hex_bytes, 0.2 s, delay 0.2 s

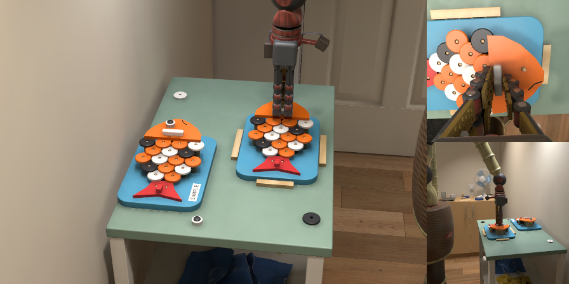R 150 801 1381, 0 100 0, 15 0 99, 15. Base. Camera 1669, -1 55 84, 100 2 0

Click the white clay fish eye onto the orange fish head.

8017F77D2800800800CD5800800800
